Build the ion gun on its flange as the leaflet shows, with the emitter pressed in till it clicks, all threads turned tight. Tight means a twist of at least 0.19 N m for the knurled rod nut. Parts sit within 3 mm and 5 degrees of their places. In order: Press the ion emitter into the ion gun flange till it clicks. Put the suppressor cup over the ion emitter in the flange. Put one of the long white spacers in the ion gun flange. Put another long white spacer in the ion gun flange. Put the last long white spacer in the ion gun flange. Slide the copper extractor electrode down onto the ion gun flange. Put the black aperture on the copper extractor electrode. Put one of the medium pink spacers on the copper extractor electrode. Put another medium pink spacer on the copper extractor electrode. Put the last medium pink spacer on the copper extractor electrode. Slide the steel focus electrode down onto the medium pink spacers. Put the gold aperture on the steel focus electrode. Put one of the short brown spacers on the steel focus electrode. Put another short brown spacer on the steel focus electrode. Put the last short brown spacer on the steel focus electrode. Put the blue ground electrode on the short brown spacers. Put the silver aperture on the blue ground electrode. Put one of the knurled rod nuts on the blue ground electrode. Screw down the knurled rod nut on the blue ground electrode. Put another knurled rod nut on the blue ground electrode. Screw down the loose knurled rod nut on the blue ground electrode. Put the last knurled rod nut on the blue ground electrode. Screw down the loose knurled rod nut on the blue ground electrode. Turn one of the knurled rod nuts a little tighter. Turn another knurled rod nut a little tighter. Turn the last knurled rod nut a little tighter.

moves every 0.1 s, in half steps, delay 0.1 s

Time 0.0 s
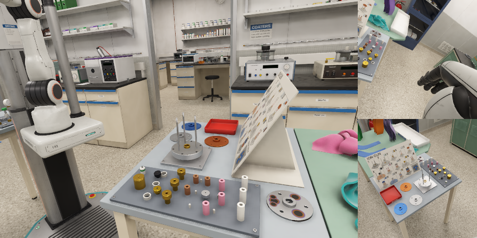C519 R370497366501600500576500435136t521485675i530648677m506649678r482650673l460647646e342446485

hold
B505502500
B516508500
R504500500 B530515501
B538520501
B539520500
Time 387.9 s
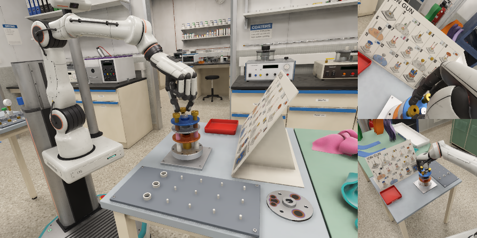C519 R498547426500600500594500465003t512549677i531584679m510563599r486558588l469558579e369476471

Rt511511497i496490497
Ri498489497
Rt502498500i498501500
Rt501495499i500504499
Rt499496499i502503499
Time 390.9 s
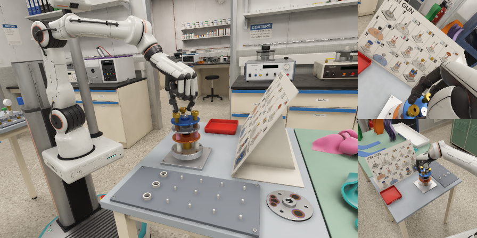C519 R497547426500600500594500465005t505548677i538585679m510563599r486558588l469558579e369476471

Rt508511499i494489497
Rt510506500i495492498
hold
Rt509505499i495493497
Rt510505498i494493497
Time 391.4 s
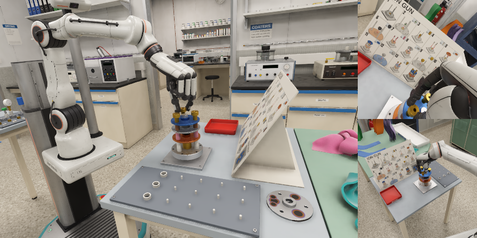C519 R497547426500600500594500465000t507553677i536580679m510563599r486558588l469558579e369476471

Rt511506498i493493497
Rt512507497i493492496
Rt512508497i494491496
Rt512510497i495490496
Rt511511497i497489497
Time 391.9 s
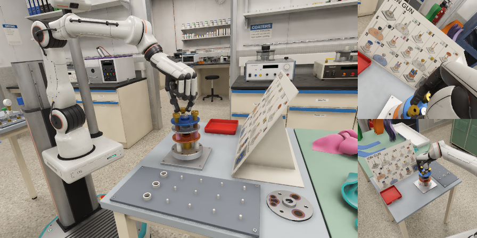C519 R498547426500600500594500465006t514548676i527585679m510563599r486558588l469558579e369476471

Rt505500500i497500500
Rt503497500i499502500
Rt502496499i500504499
Rt499497499i503503499
Rt491500500i508500500
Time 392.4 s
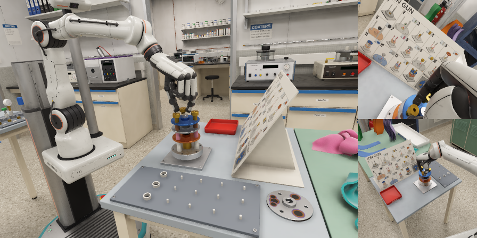C519 R497547426500600500593500465011t521544677i522589679m510563599r486558588l469558579e369476471

Rt485504500i513496500
Rt485508500i514492500
Rt492509500i509492500
Rt501510500i501491499
Rt507511499i495489497
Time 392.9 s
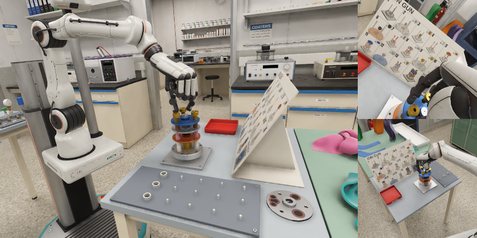C519 R497547426500600500594500465003t503549676i539583679m510563599r486558588l469558579e369476471

Rt509510499i494489497
Rt510506500i495492498
Rt510506499i495492497
Rt511506499i495493497
Rt512506498i494493496
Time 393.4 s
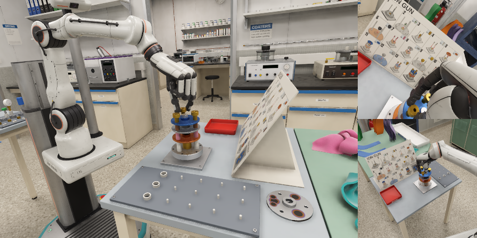C519 R497547426500600500594500465000t507553677i536581679m510563599r486558588l469558579e369476471

Rt513506497i493492496
Rt514507497i493491496
Rt513508497i494490496
Rt511510497i495490496
Rt510511497i497489497
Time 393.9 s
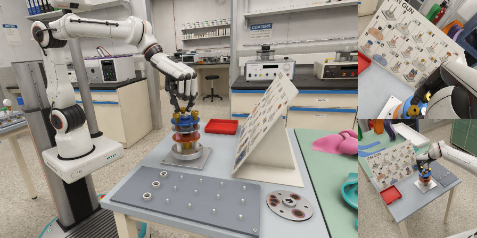C519 R498547426500600500594500465006t515548676i527585679m510563599r486558588l469558579e369476471

Rt506508498i499491498
Rt504501499i499498499
Rt504495500i499504499
hold
hold
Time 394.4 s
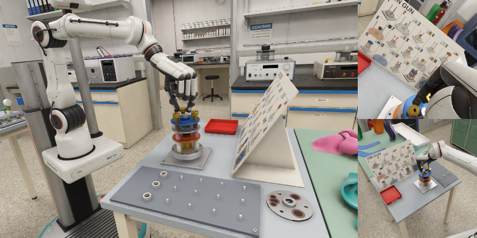C519 R497547426500600500594500465009t519545676i522588678m510563599r486558588l469558579e369476471

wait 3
Rm500500502r500500501l500500501
Ri499501500m499500503r500498504l500500502
Rm499500503r500498504l500500502
R498494500m499500503r500500503l500500502
R498484500m500500503r500501502l500500502
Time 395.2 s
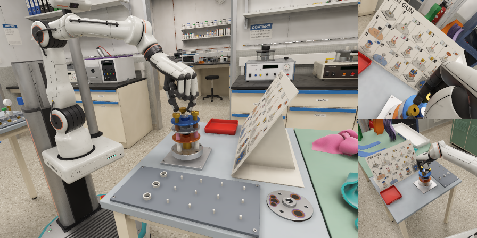C519 R497547426500600500593500465014t521542676i522591678m509563601r486556592l469557581e369476471

R498474500l501499502
R498470498m500499502
R498474500
Rm500499501l501499501
R498496500
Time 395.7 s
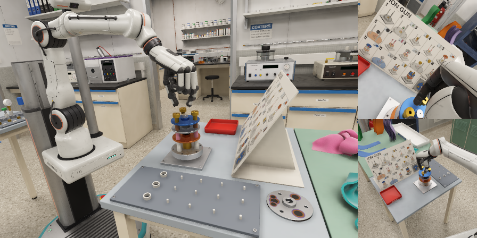C519 R497541426500600500593500464013t521542676i522591678m509562605r486557594l470557583e368476471

hold
hold
Rt500499501i500501501m500500501
Rt499490503i500509502m499500512
Rt500476504i504531504m498508538
Rt500458501i509547500m496552565
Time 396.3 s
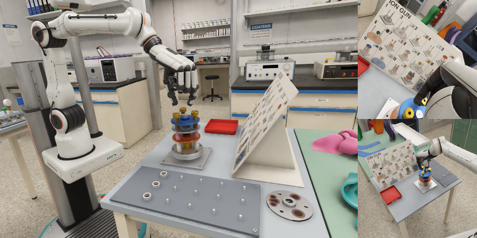C519 R497541426500600500593500465023t521536678i522598680m508561614r486557594l470556584e369476471

Rt501455497i507537498m500583556
Ri507522496m502573528
Rt500484496i505511497
Rm501512499
Ri501503499
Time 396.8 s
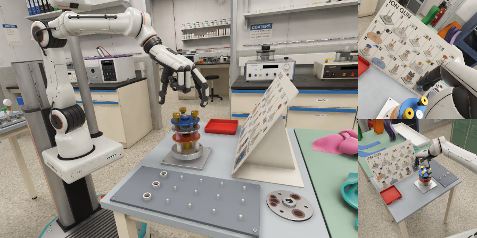C519 R497541426500600500594500465136t521485675i533647678m509646678r486557594l470556584e369476471

Rm500502500
hold
Rt500508502i500498501m500498500
R498496498500490500500t500513502i500492501m500492500
R498494498500480500500t500516501i500489501m500488500
R498492498502474500500t500512500i500489500m500488500
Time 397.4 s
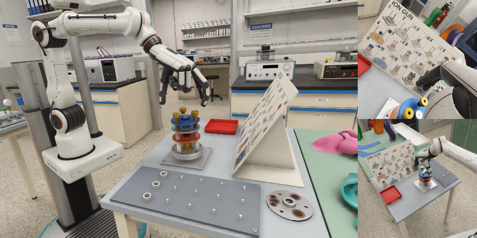C519 R497541426500600500595500470127t521494677i533642679m509644678r486557594l470556584e369476471

R496490498502468500500t500509500i500490500m500488500
R496490498500464500500t500511500i500490500m500488500
R498490500500464500500t500513500i500490500m500488500
R500490500502464500500t500511500i500490500m500488500
R498490498502466500500t500509500i500490500m500488500
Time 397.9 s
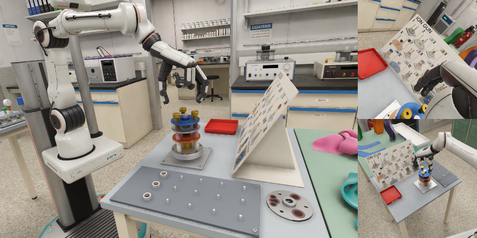C519 R497538426500600499600500502089t521514677i533624678m509624678r486557594l470556584e372476469

R498490498502466500500t500509500i500489500m500488500
R498490498502464500500t500509500i500489500m500488500
R498492500502464500500t500509500i500488500m500488500
R498490498502464500500t500509500i500488500m500488500
R498490500502464502500t500509500i500487500m500488500
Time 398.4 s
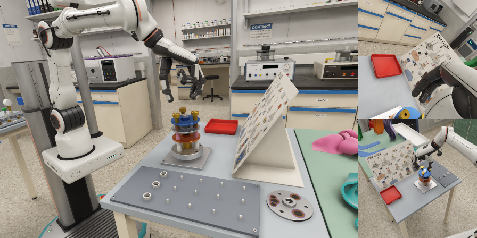C519 R497536426501600500593499536056t521527677i533606678m509604678r486557594l470556584e379478463

R498492500502464502500t500510500i500487500m500494500
R498492500502466502500t500510500i500493500m500495500
R498492498502466502500t500504500i500496500m500496500
R498494498500464502500t500500499m500499500
R498498500500464502500t500504499i500497499m500497499r500500499l500500499
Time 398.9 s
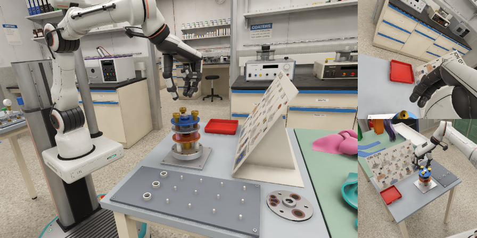C519 R497534425501600500576499565032t521540677i533592679m509593678r486557594l470556584e388481457

R498504500500464502500t500502500i500499500m500499500r499500500l500500501
R498510500502466502500l500500501
R498518502502466502500i500501500r500500501
R498524500500466502500
R498530500500476504500
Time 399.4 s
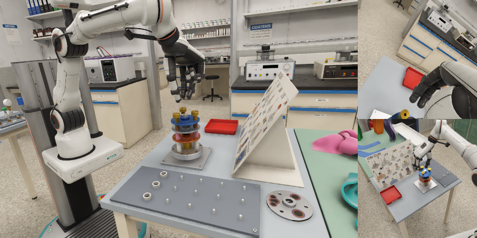C519 R498536426501600500549499587029t521541677i533591678m509592678r486557594l470556585e398486450

R496530500500488504500
R496518502
hold
R498498500500500500500
hold
R496500500
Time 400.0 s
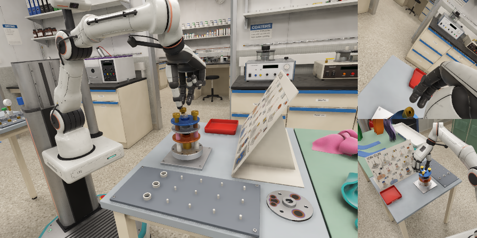C519 R498541426500600500541500591029t521541677i533591678m509592678r486557594l470556585e402489448

R496508500
R496516500
R498520500
R498520500
R496512500
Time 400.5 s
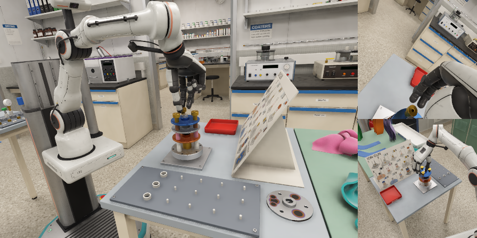C519 R498545426500600501542500591029t521541677i533591678m509592678r486557594l470556585e402488448

hold
hold
hold
R498500500t500503500i500498500m500497500
Rt500506500i500495500m500495500
R498498500i500495500m500495500
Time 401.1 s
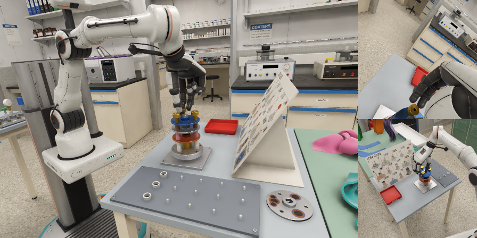C519 R498547426500600500542500591026t522543677i533590678m509590678r486557594l470556585e402488448

Rt500505500i500495500m500495500
Rt500500499i500495500m500495500
Ri500499500m500495500
Rt500507498i500497499m500497499r500500499l500500499
Rt502522494i498491497m500492496r500500496l500500497
Rt503529491i498488496m499489494l501500496
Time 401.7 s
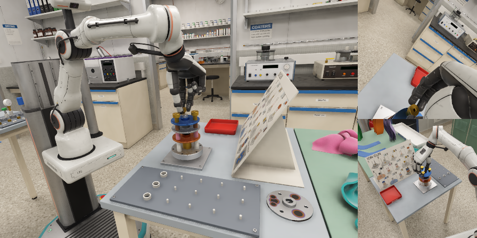C519 R498547426500600501542500591018t521545676i534585678m509584679r486557594l470556585e402488448

Ri498488495r500500496l501501496
Ri498487495r500500496l501501496
Rm500489495r500500496
Rt503529490i497485495m500488494r500501496l501501497
Rt503532488i497483494m500486493r500501496l500501497
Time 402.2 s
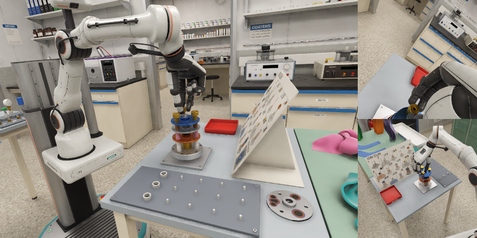C519 R498547425500600500542500591014t522549676i534585678m508583677r486557587l470557579e402488448

Rt504536485i496481493m500485492r500501496l500501497
Rt504535486r499501496l500501497
R496498502500508500500m499485493r499501497l500501497
R496498502500516500500r499502498
R496498502500524498500
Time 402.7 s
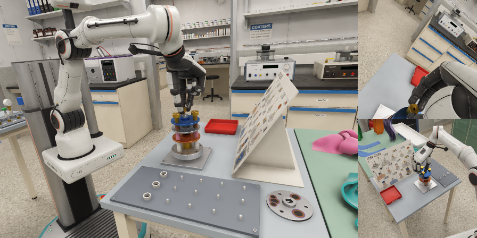C519 R498547425500600500544500590013t521549676i534585678m509583677r486558581l469559574e401488449

R496498502500528498500r500502499
R496498502500528498500
R498498502500528498500
R498498502500528498500t508535486r500501499
R498498502500528498500
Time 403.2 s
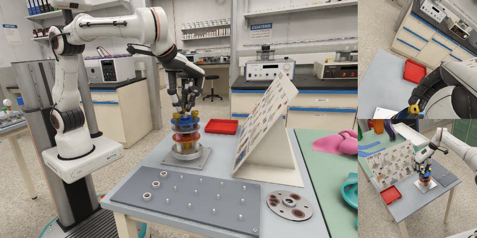C519 R497547426500600501564500576012t518549676i534583677m508582677r486560580l469559573e394484453

R498498500500530498500t510535486i497484494
R498498500500528498500
R500498500500528498500t512535486
R500496502498528498500
R498496502498522498500
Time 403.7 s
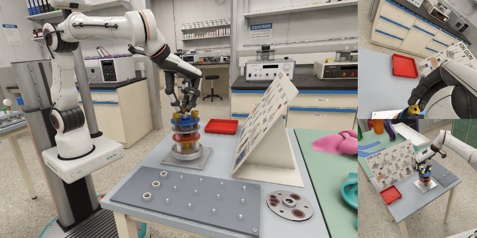C519 R497547426500600501582499557011t516550676i535581677m508583677r486561580l469559572e386480458

R500498502500514498500t514535486m499484492
R500498500500512500500
R500496500500510500500
R500496500498510500500
R500496500498510498500
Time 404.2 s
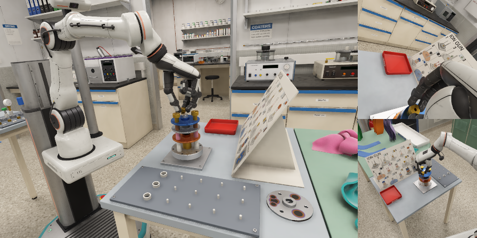C519 R497547426500600501590500544011t518550676i535581677m508582677r486561580l469559572e383479461

R500496500500510498500
R500496500500510500500t514536486i496485494
R500496500500510500500
R500496500500510498500
R500498500500512498500
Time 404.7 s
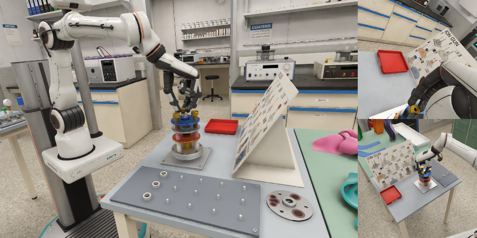C519 R497547426500600501593500536011t520550676i535581677m507583677r486561580l469559572e380478462

R500496500498512500500
R500496500498518500500
R500496500500524498500t512535485i495484493
R500496500500522498500
R500496500500516500500
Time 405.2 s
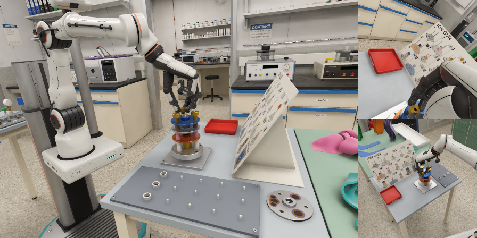C519 R497547426500600501597500522011t520550676i534581677m507583677r486561580l469559572e377477465

R500496500498512500500
R500496500498510498500
R500496500500510498500
R500496498500512500500
R498498500500496500500
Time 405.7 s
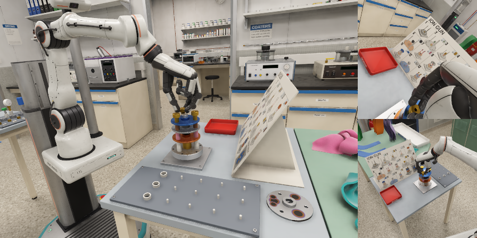C519 R497547426500600501599499512011t521550676i533582677m507583677r486561580l469559572e375477467

hold
hold
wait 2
Rt505518494i498491497m501492497
Rt499500500i500499500m500499500
Rt500499500i500501500m500501500
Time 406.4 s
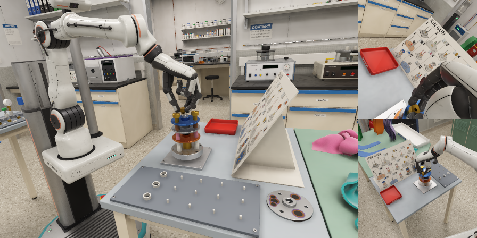C519 R497547426500600501599499514012t522549676i533583677m508583677r486561580l469559572e375477466

R498498500t501499500i500502500m499501500
Rt501499500i500502500m500502500
Rt501498500i500503500m500503500
R498498500t500494500i500507500m501507500r500499502l500500503
Rt500494500i500507500m501507500r500497509l500498505
Rt500496500i500504500m501504500r500499507l501496506
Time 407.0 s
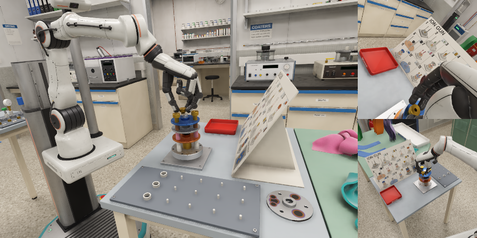C519 R497547426500600501599500513022t521545677i534588678m507588678r486561580l469559573e375477466

Rt500499500r500499503l501498507
Rm501499500r500500503
Rl500501504
Rr500500503l500500503
Rr500500503
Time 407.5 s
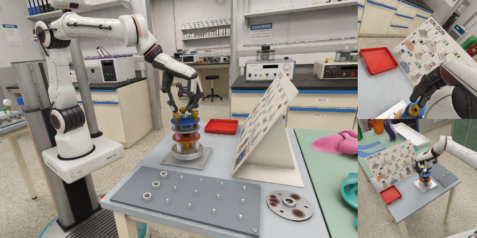C519 R497547426500600501599500513030t521541677i534592678m509591678r486558589l469556582e375477466

Rl501499501
R498490500r500499502
R498478500r500499502
R496462494500506500500
R493452486500516500500
R490456477500524500500
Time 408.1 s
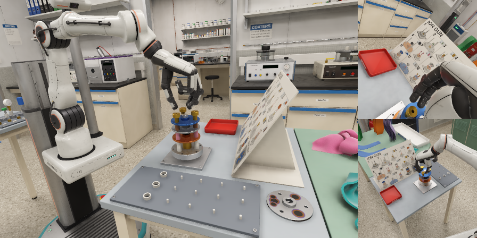C519 R497543426500600501599500512030t521541677i534592678m509591678r486557593l470555584e374477467

R488472471498530500500
R488492469498534500500
R488506469498536500500
R486514469498536500500
R486520469498534500500
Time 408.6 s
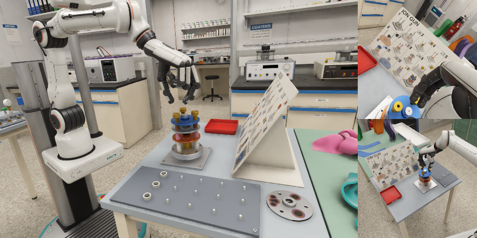C519 R494537418500600501598500482030t521541677i534592678m509591678r486557593l470555584e371476469

R488520471498530500500
R492514478498524500500
R495508486498516500500
hold
hold
